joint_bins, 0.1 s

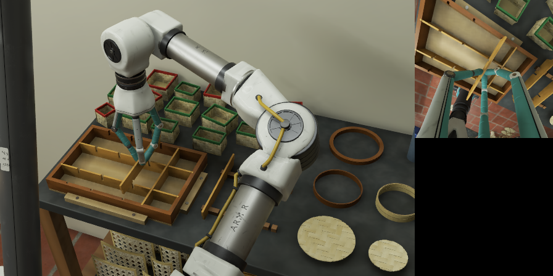R joints 139 22 -94 86 -63 99 -19, 566 13 71, -4 1 -100, -10 -100 0, 0, tips 0 -8 199, 4 4 198, -3 4 199. Torso joints 108. Base. Camera -245 -419 920, 71 24 -66, 29 -96 -4

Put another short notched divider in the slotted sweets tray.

127 129 128 129 127 127 128 32 128 128 128 128 128 128 128 128 128 128 128 128 128
